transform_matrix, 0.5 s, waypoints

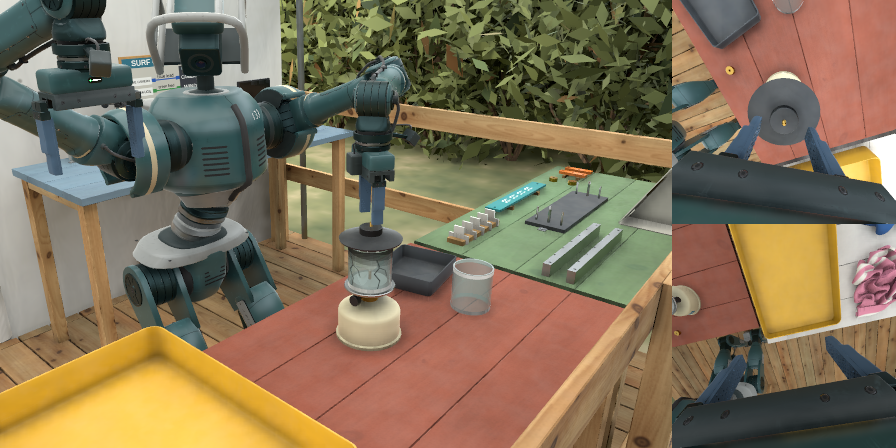R 349 -425 429, 0 0 -100, 0 -100 0, 110. L 492 12 262, 0 -1 -100, 84 -55 1, 61. Base. Camera 1115 -795 632, -62 70 -36, 75 66 0
right matrix: 1.000 0.000 0.000 0.349 0.000 -1.000 0.001 -0.425 0.000 -0.001 -1.000 0.429; gripper: 0.110
left matrix: 0.549 0.836 0.003 0.492 0.836 -0.549 -0.006 0.012 -0.004 0.006 -1.000 0.262; gripper: 0.061
base: 0.000 0.000 0.000

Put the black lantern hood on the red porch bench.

right matrix: 1.000 0.001 0.000 0.349 0.001 -1.000 0.001 -0.425 0.000 -0.001 -1.000 0.429
left matrix: 0.548 0.837 0.000 0.492 0.836 -0.548 -0.007 0.013 -0.006 0.003 -1.000 0.234; gripper: 0.057
